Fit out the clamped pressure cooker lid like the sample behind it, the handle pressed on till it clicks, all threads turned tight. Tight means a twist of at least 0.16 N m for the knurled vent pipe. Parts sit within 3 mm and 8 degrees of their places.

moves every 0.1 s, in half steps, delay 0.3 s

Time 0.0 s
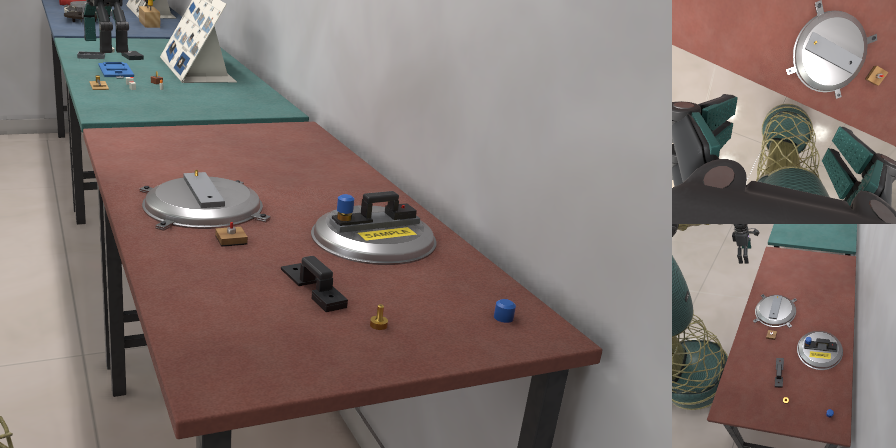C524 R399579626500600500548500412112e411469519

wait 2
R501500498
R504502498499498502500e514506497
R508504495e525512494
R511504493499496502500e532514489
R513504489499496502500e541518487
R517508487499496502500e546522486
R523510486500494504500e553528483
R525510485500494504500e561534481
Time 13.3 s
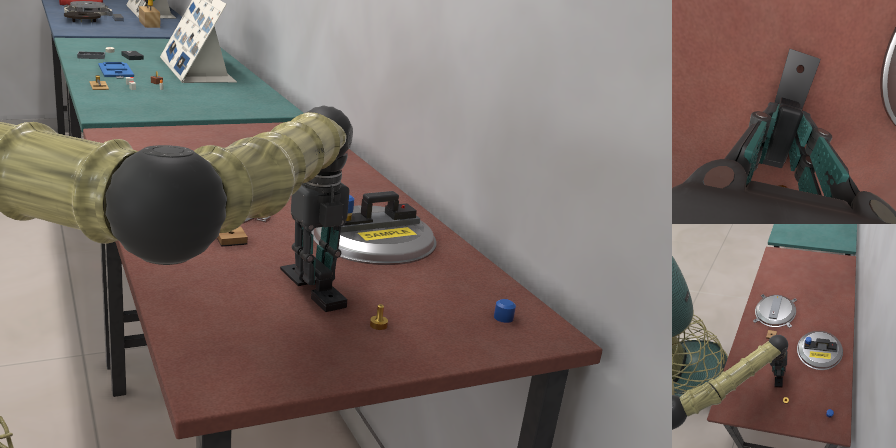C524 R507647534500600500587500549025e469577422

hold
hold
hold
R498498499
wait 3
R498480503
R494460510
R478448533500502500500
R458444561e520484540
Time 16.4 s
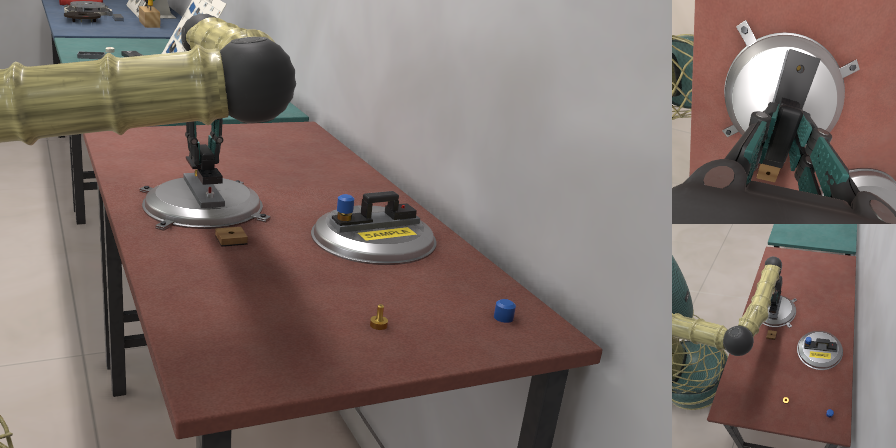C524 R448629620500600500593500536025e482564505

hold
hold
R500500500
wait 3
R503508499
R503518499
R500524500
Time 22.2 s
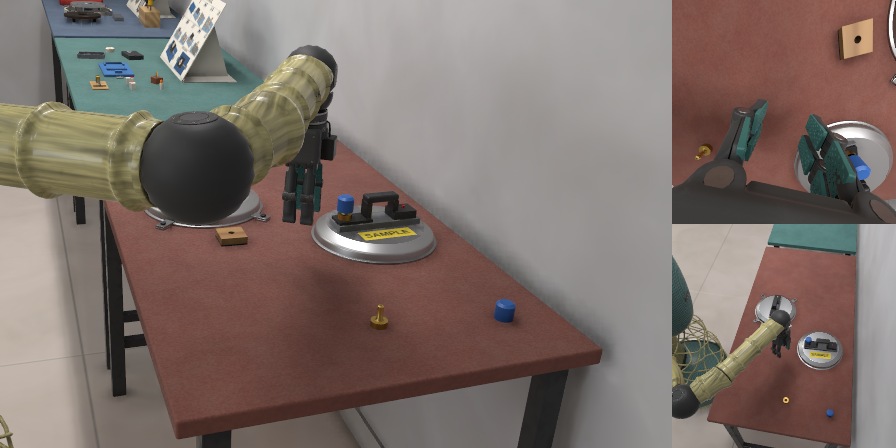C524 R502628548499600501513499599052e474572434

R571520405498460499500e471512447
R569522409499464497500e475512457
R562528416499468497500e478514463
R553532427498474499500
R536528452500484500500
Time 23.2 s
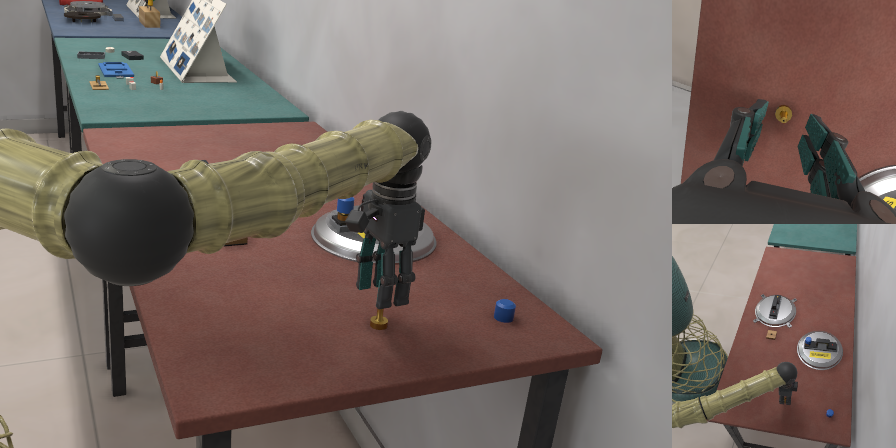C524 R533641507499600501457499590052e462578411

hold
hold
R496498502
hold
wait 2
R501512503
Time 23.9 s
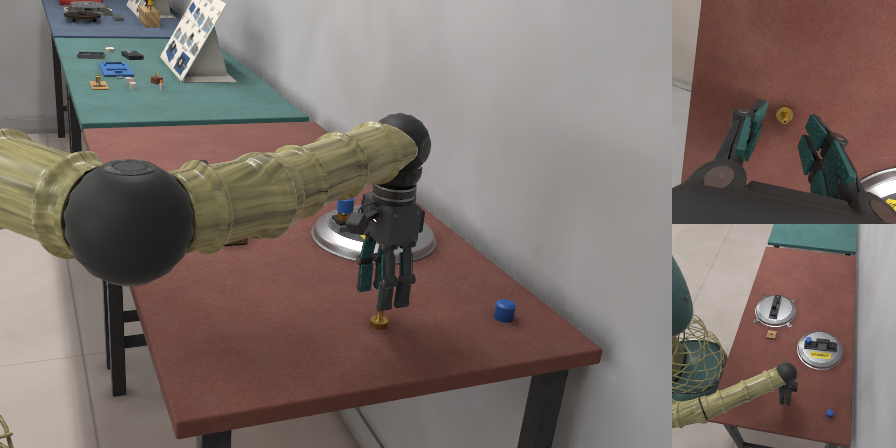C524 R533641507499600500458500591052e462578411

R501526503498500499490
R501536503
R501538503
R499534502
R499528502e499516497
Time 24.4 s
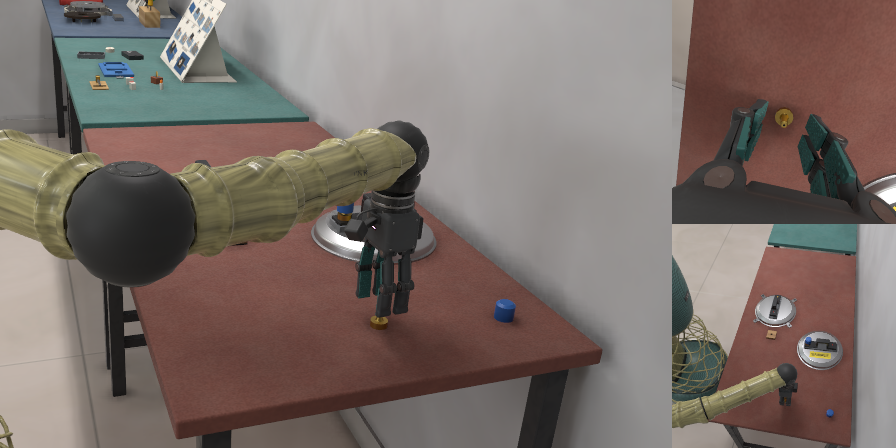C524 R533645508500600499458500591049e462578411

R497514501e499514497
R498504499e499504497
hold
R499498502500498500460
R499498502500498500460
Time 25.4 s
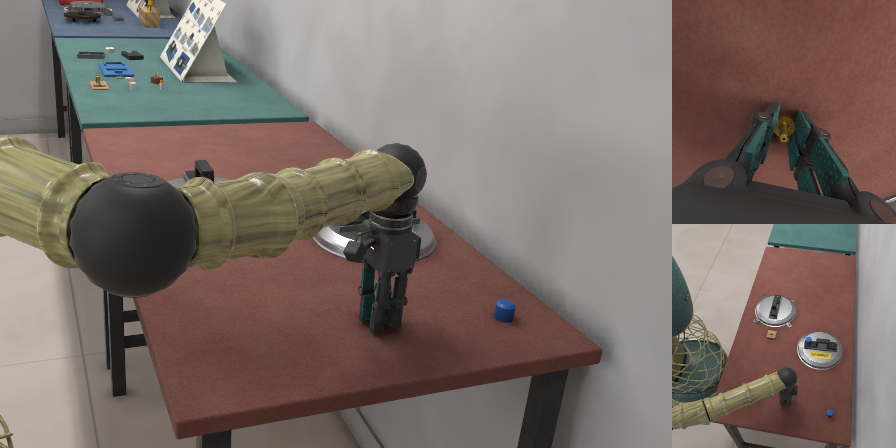C524 R533652508500600500457500590023e463581412

hold
R497480505
R490460513500498500500
R472448539500492500500
R452444567500486500500
R440444588500482500500e522486537
R433448595500482500500e525486543
R428452599500480500500e528486550
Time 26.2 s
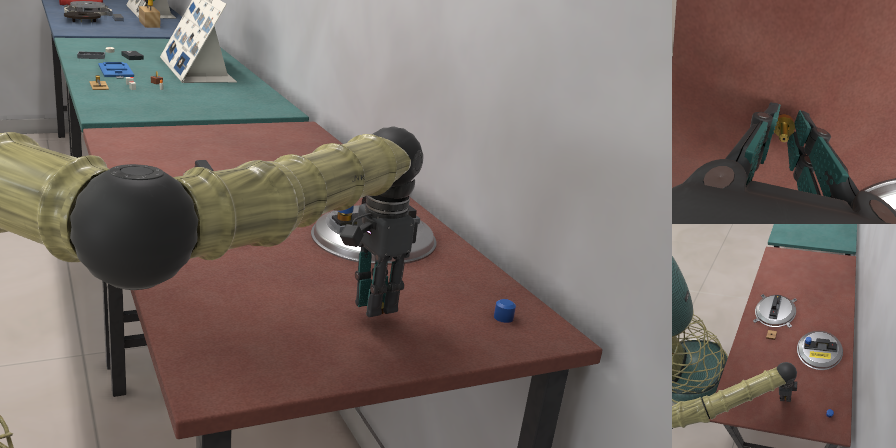C524 R530645511500600500455500589023e463579413

R427454601502476501500e530482558
R427460601501476503500e530480563
R429460602499476502500e532482571
R428464604500474500500e531480577
R426468603500472500500e528478580
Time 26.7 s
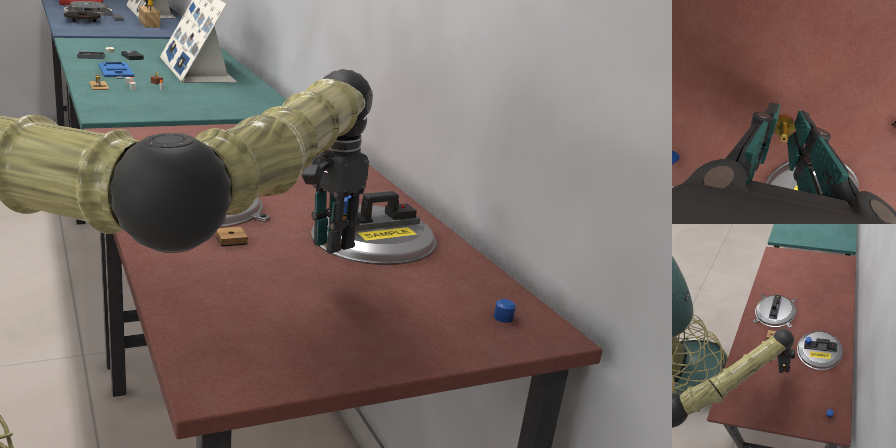C524 R512632537501600500438500579023e470574425

R426468603500472500500e527482582
R426470603502474501500e525482590
R425476604502472501500e522484595
R427478605500472500500e519486600
R427480605500474500500e515482607
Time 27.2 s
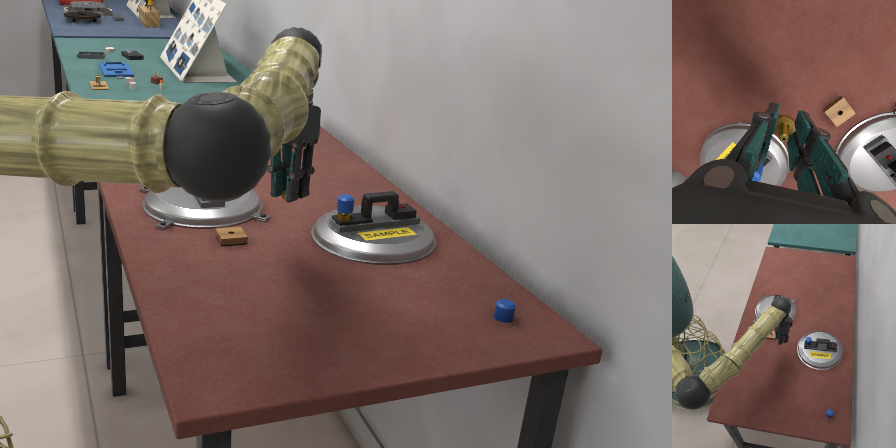C524 R492622565501600500420501561023e478568447

R424484606502474501500e510486607
R424488606502474501500e505490611
R425494604502474501500e501496615
R425502604500474500500e495496616
R425510604500476500500e491502611
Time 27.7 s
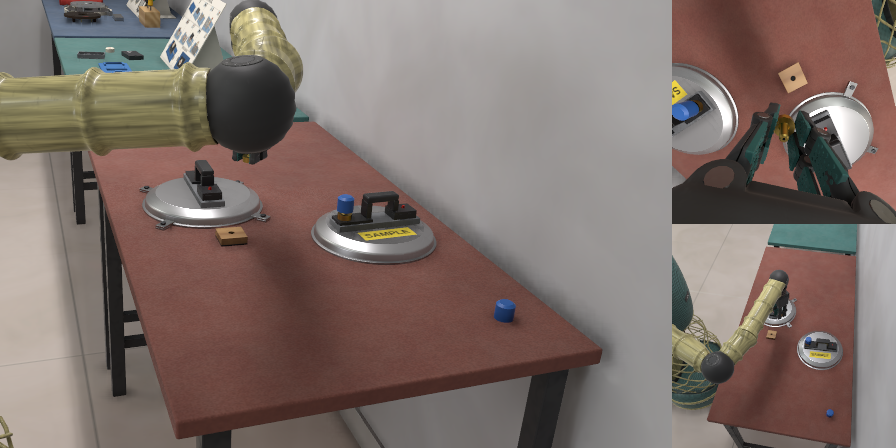C524 R472616594500600500408500538023e483564475

R426526603502478501500e487512611
R432542597503480499500e483520605
R446562577503482499500e485530582
R460574555502484501500e488540563
R480566530502490501500e495538532
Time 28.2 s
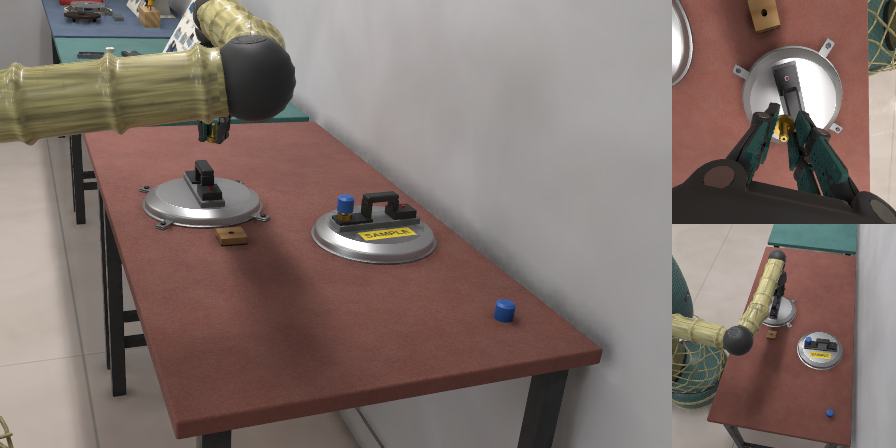C524 R451618623500600499401500515023e481564508

R494548510503496499500e500528507
R500524500501498498500
hold
R500500500500500500500
hold
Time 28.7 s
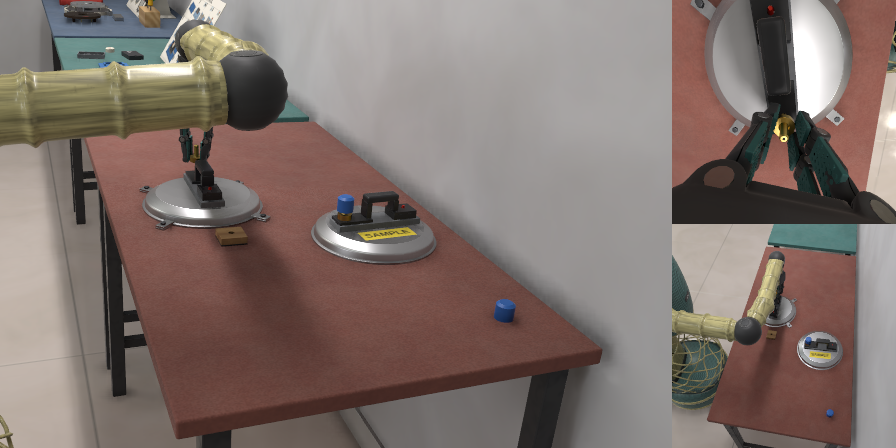C524 R442635637500600500400500503023e478572523

hold
hold
R499498497
hold
R501500498
hold
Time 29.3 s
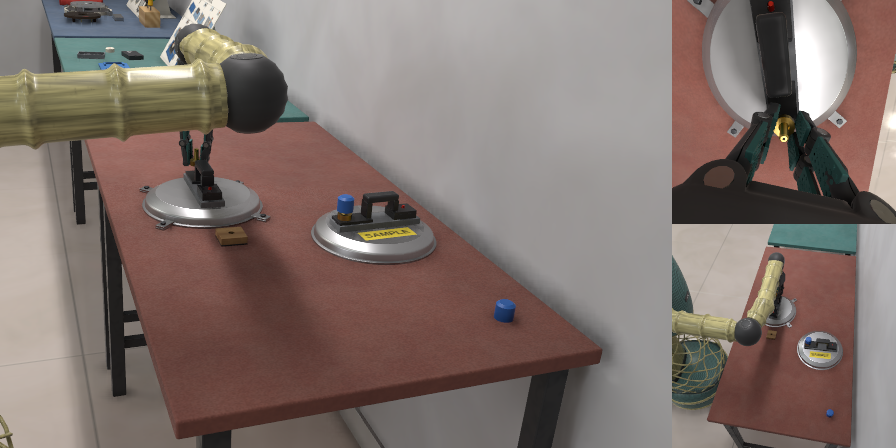C524 R442636637500600500400500503023e478572523

hold
hold
R499508502
R498516503
R499518502
R498516499
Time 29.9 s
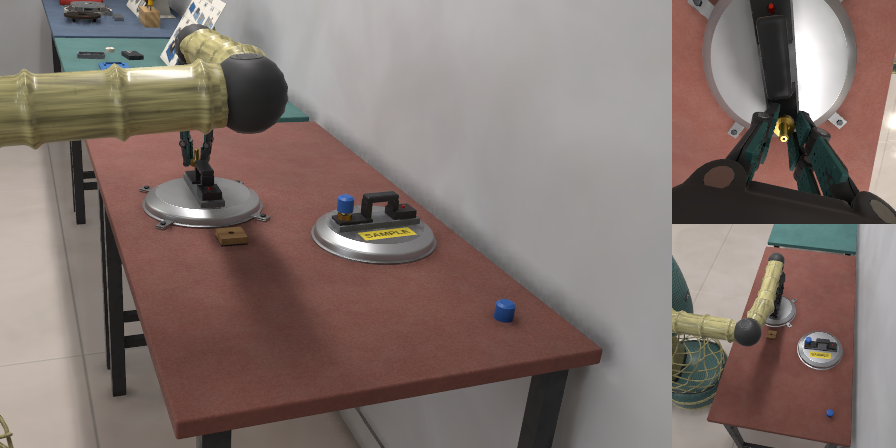C524 R442636636500600500400500503023e478572522

R498510499
hold
hold
R500506500500532500500e501508498
R500504500500566500500e501508498
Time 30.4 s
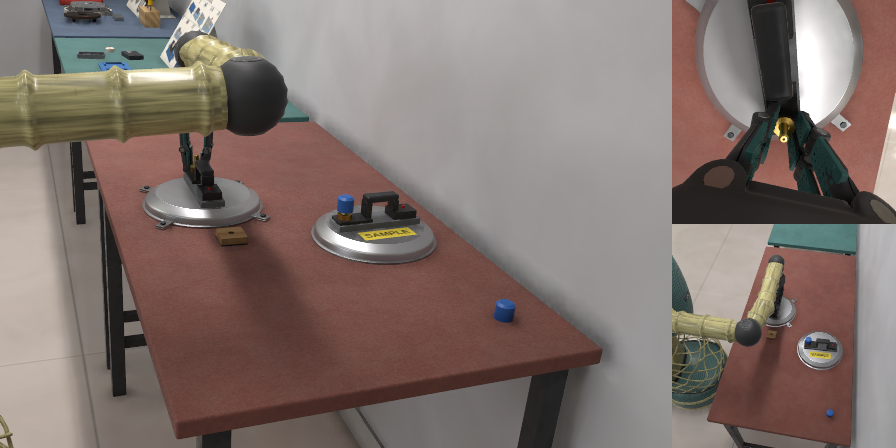C524 R442639637500600500400500503023e478573523

R500504500500586500500
R500504500500598500500e499494502
R500504500500602500500e500502500
R500504500502602501500e500500500
R500504500500602500500e500498500
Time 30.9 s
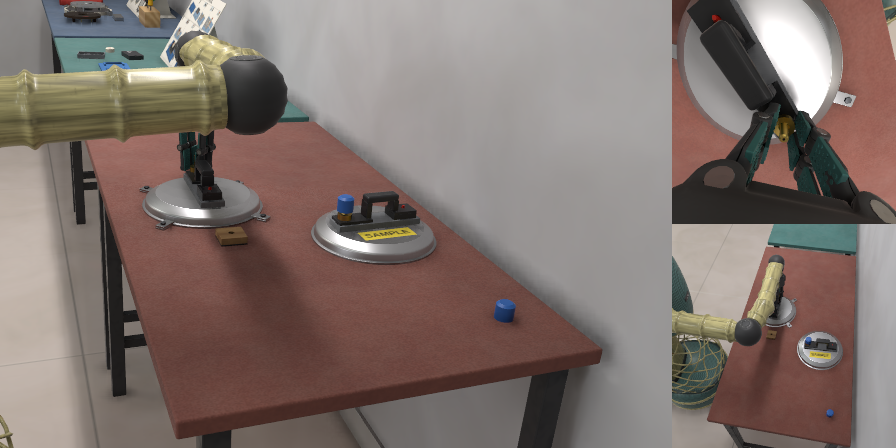C524 R442639637500600500414500551023e478573523

R500504500500604500500e500498500
R500504500500602500500e500498500
R500504500500602500500
R500504500500602500500e499496502
R500504500500602500500
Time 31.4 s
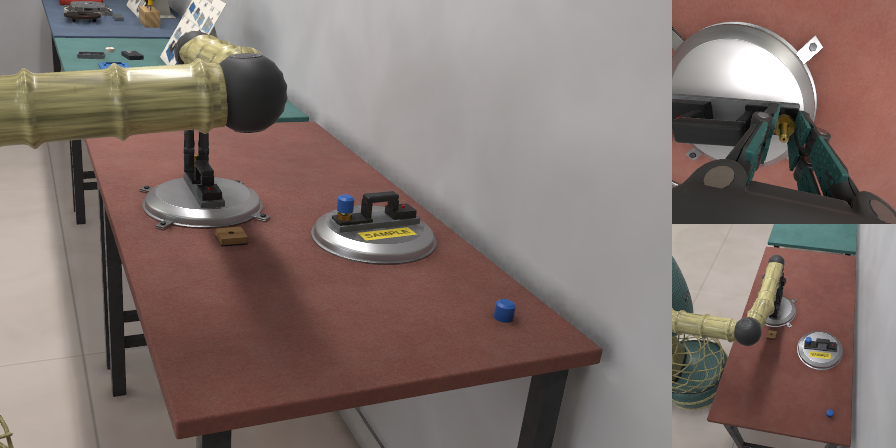C524 R442639637500600500484500599023e478572523

R500504500502602501500e500498500
R500504500500604500500e500498500
R500502500500604500500e499496502
R500502500500602500500
R500502500500602500500e499494502
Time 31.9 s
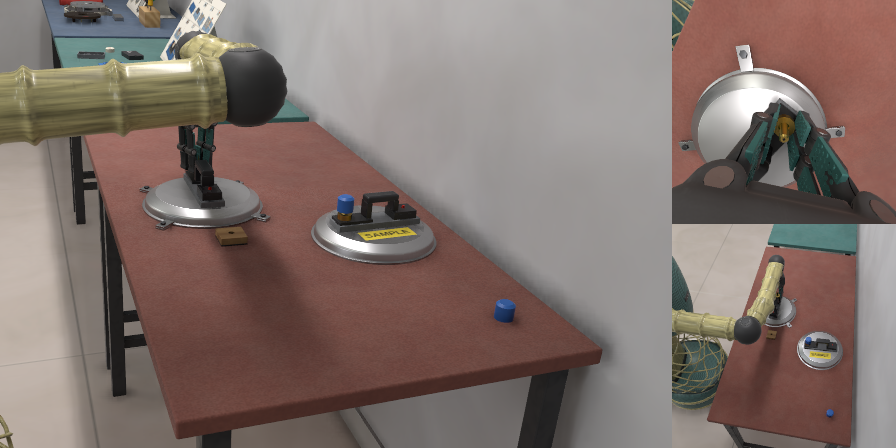C524 R442639637500600500579500561023e478570523

R500502500500602500500
R500502500500602500500e499490497
R500502500500602500500e499498502
R500502500500602500500
R500502500500600500500e499492502
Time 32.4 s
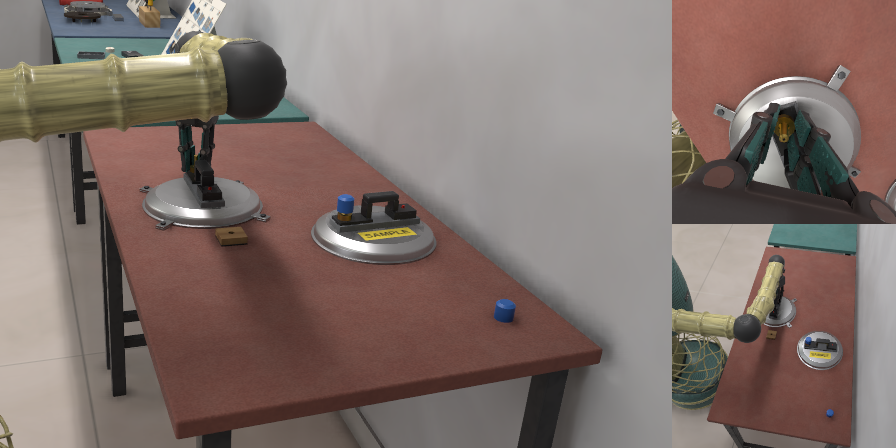C524 R442639637500600500595500469023e478568523

R500502500500600500500
R500502500500602500500e499490497
R500502500500602500500e499490497
R500502500500602500500e499490497
R500500500500600500500e498488499
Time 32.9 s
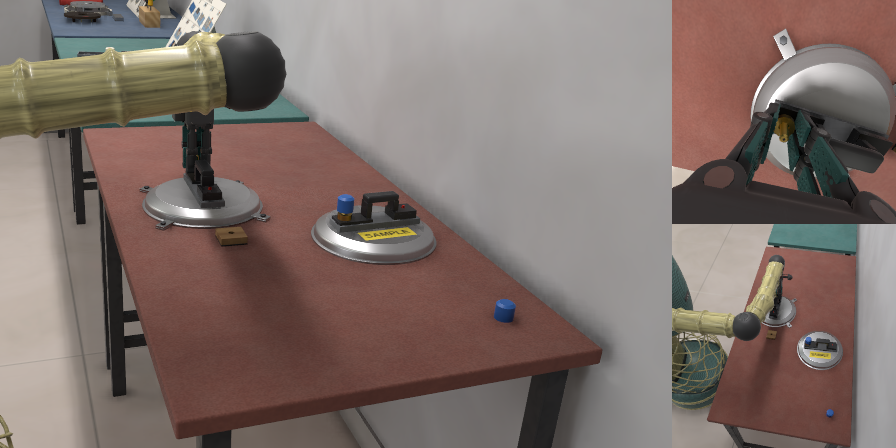C524 R442639637500600500528500404023e477565524

R500500500500592500500e498488499
R500500500501582498500e498492503
R500500500501554498500
R500500500500522500500
hold
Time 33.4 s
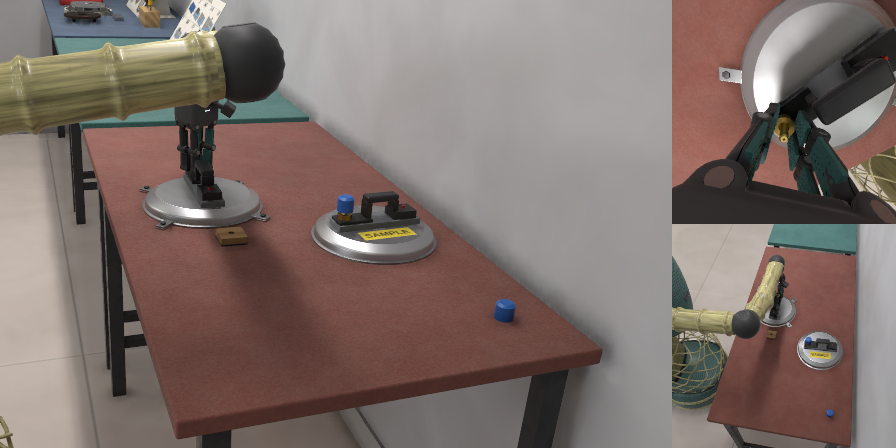C524 R442639637500600500440500420023e477562524

hold
R500500500500500500510
hold
hold
hold
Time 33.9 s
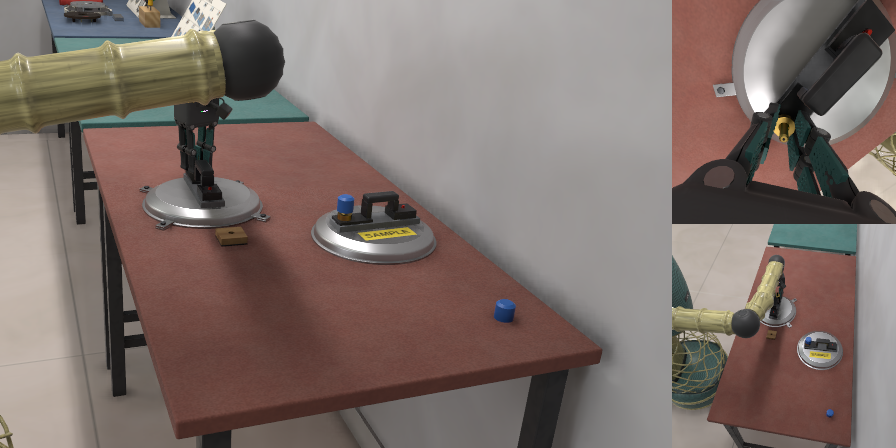C524 R442639637500600500427500432023e477561524

R499498502500490500500
R499492502500460500500e501502498
R498488499500432500500e501504498
R498492499500412500500e502508497
R500498500500402500500e503516499
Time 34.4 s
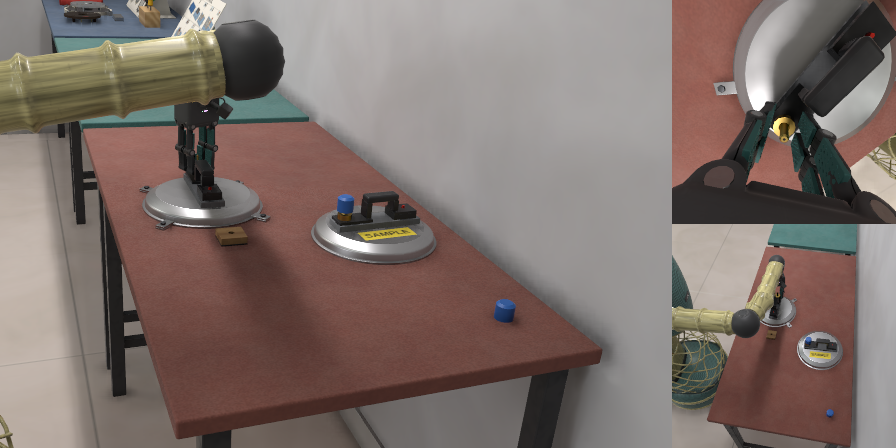C524 R442639637500600500432500427033e477561524

R500500500500400500500e503514499
R500500500500400500500e502514501
R500500500500400500500e502514501
R500500500500398500500e502508497
R500500500501398498500e502510497
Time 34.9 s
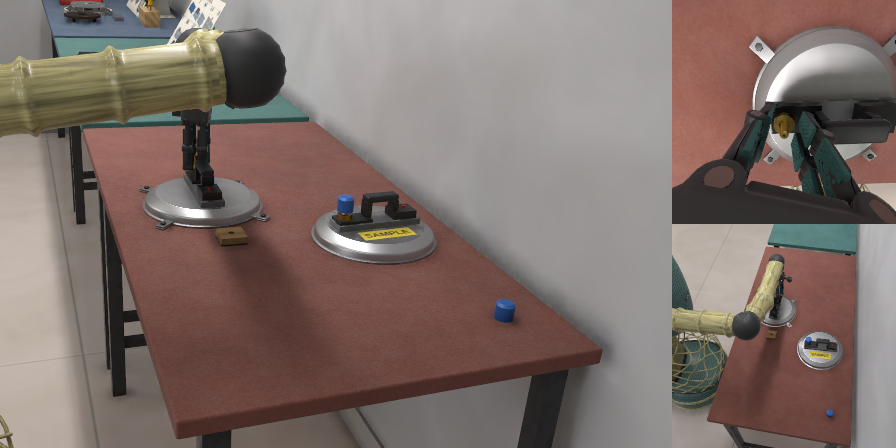C524 R442638637500600500513500401033e477563523

R498500499501400498500e501514503
R500500500498400499500e501512503
R499500502498398499500e500508504
R499500502500398500500e501506498
R498500499500400500500e501506498
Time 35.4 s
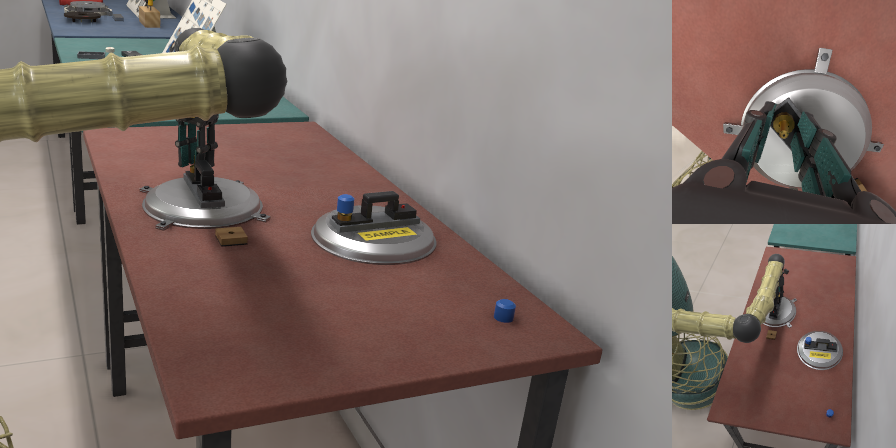C524 R442637636500600500589500455033e478567523

R498500499500400500500e502510497
R500500500500400500500e502510497
R500500500500400500500e501508498
R500500500500398500500e501506498
R500500500500398500500e501512503
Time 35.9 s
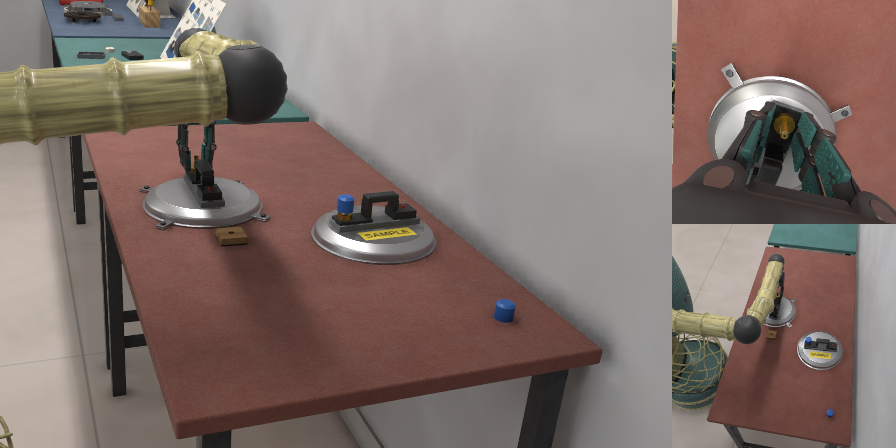C524 R442638637500600500588500548033e478569523

R499500502501400498500e501512503
R499500502501400498500e501508498
R498500499500400500500e500504500
R500500500498400499500e500502500
R500498500498398499500e501506498
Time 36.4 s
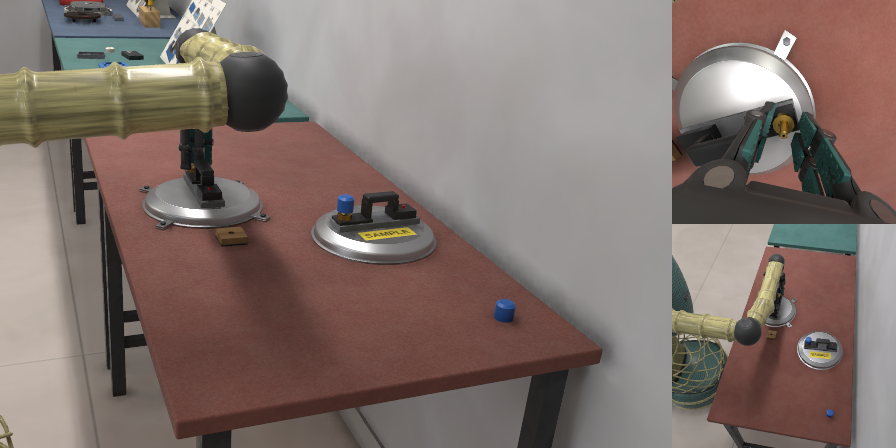C524 R442638637500600500510500600033e478572523

R498500499500398500500e501508498
R500500500500400500500e501508498
R500500500500400500500
R499506502500410500500e501508498
R499512502500424500500
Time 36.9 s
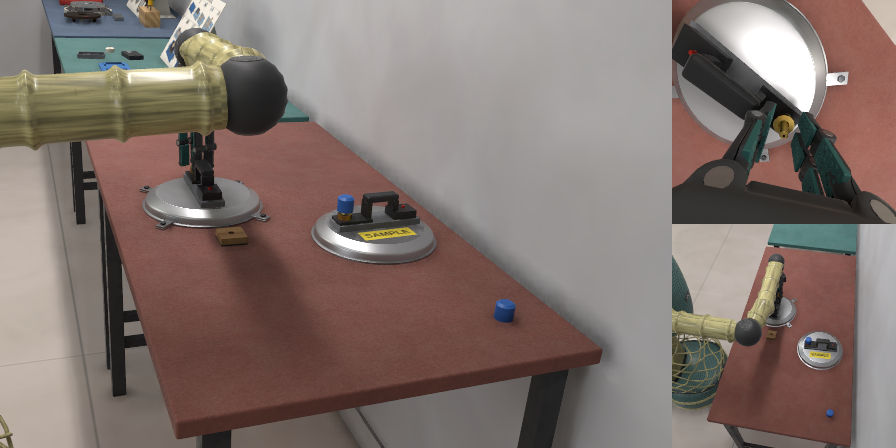C524 R442638636500600500423500564033e478573523

R500510500500452500500
R500502500e500502500
Re501510498
hold
hold
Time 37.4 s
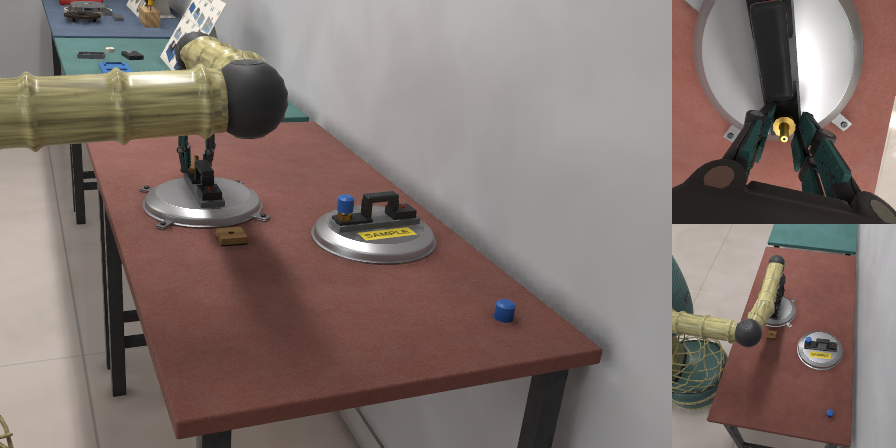C524 R442639637500600500400500503033e478575523

R500498500500500500467
hold
R500500500
hold
R500500500500504500500
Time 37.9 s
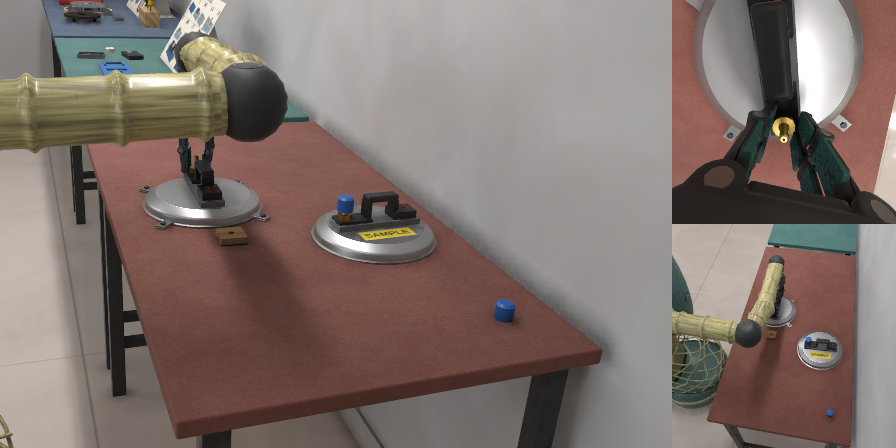C524 R442639637500600500400500503023e479576523

R500500500500530500500
R499498502500560500500e499492502
R499498502500582500500e500500500
R499498502500596500500e500498500
R500498500500600500500e500496500
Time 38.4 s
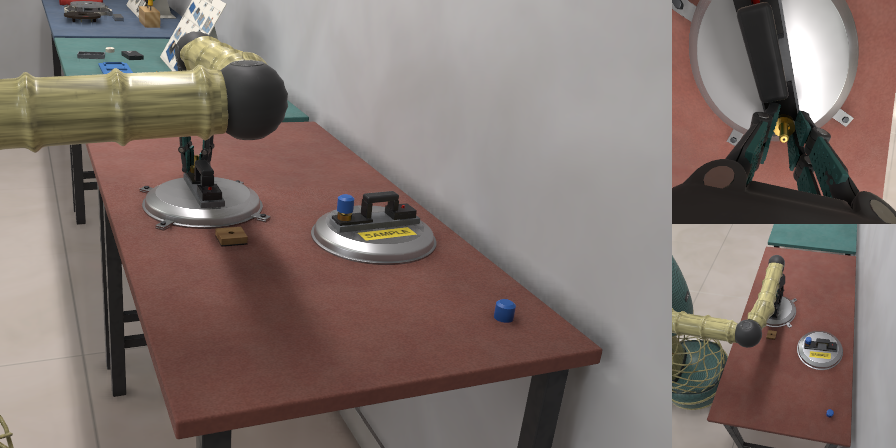C524 R442639637500600500402500519023e479575523

R500498500500600500500e499492502
R500498500500602500500e499494502
R500498500500602500500e499494502
R499498502500600500500e499492502
R499498502500600500500e499492502
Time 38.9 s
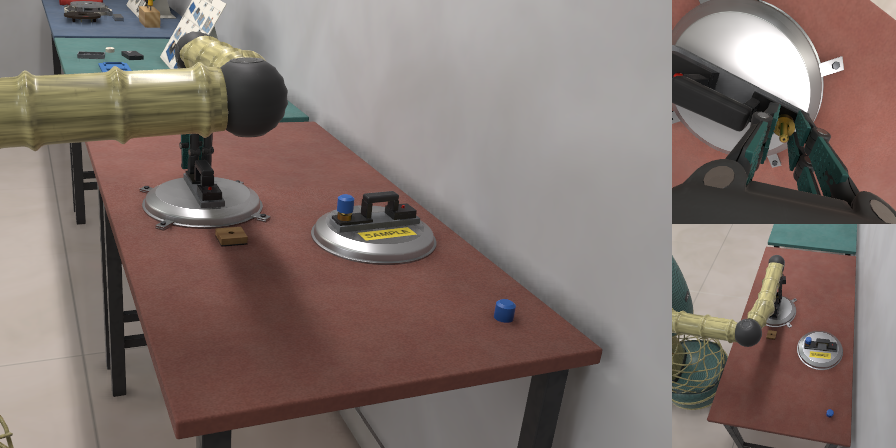C524 R442639637500600500456500590023e478574523

R500498500500600500500e500498500
R500498500500602500500
R500498500500602500500e499492502
R500498500500602500500e499494502
R500498500502600501500e499496502
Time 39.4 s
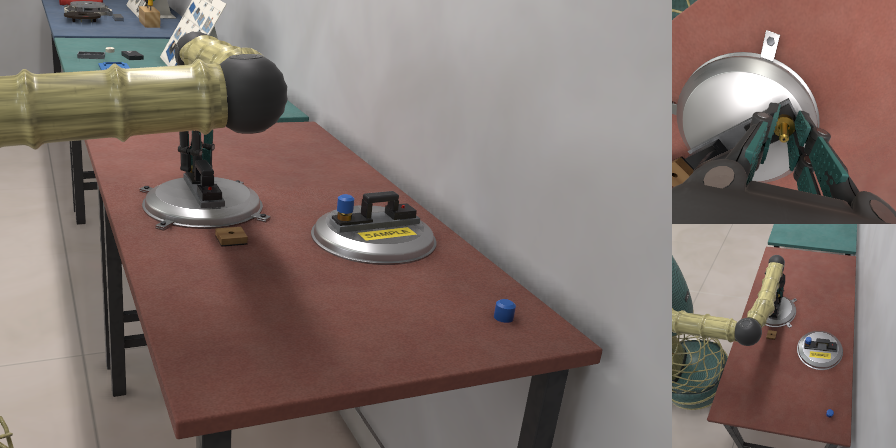C524 R442639637500600500549500587023e478573523

R499498502500600500500e499494502
R499498502500600500500e499492502
R500498500500602500500e499492502
R500498500500602500500e499488497
R500498500501600498500e499488497
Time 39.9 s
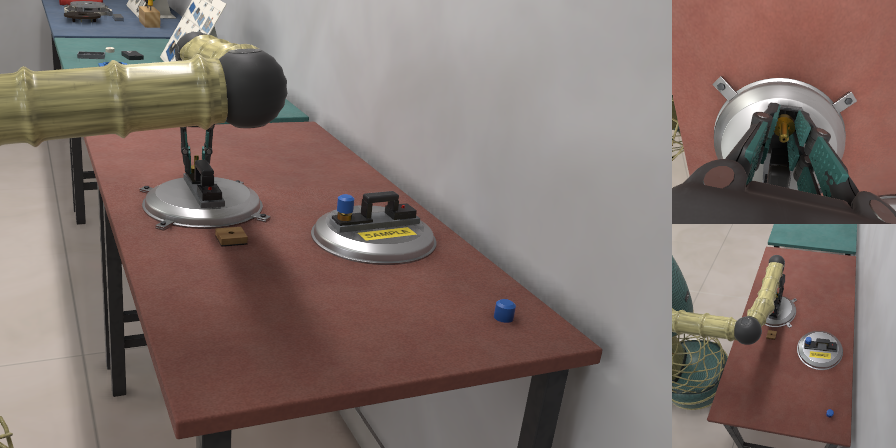C524 R442639637500600500600500509023e478571523

R500498500500602500500e499494502
R500498500500602500500e499492502
R499498502500602500500e498490503
R500498500500600500500e499488497
R500498500501600498500e498486499
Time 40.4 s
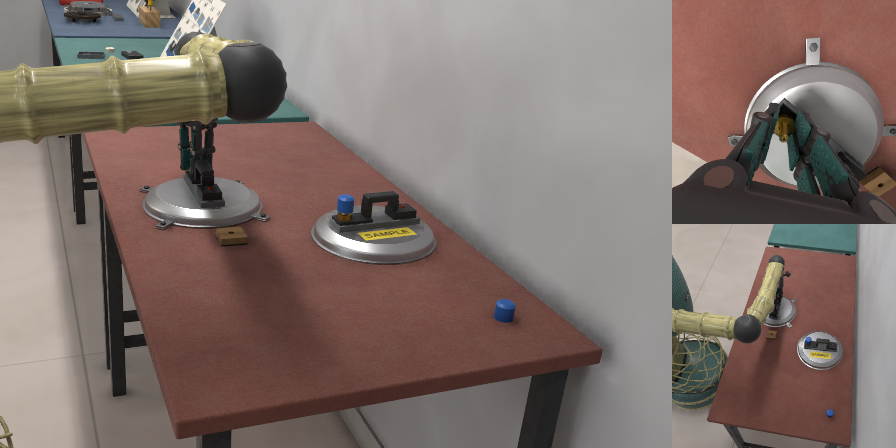C524 R442640637500600500563500423023e478569523

R500498500500602500500e498486499
R500498500500602500500e498486499
R499498502501594498500e498490503
R499498502500584500500
R500498500500556500500e499494502
